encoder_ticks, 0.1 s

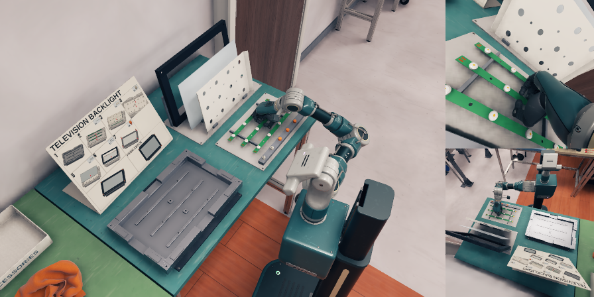R joints 135 108 -100 127 79 -90 27, 366 -418 3, 5 -1 -100, 98 -18 5, 4, tips 18 33 106, 18 59 107, 6 44 71, -10 40 63, -21 39 56. Torso joints 423. Base. Camera 29 692 1205, 28 -59 -76, -91 -42 -1
3589,3275,910,3490,2952,1028,2359,4,18,33,106,18,59,107,6,44,71,-10,40,63,-21,39,56,423,0,0,2048

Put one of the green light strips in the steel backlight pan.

3589,3275,909,3490,2952,1029,2359,0,18,36,105,19,56,106,6,44,69,-10,40,61,-21,40,54,423,0,0,2048
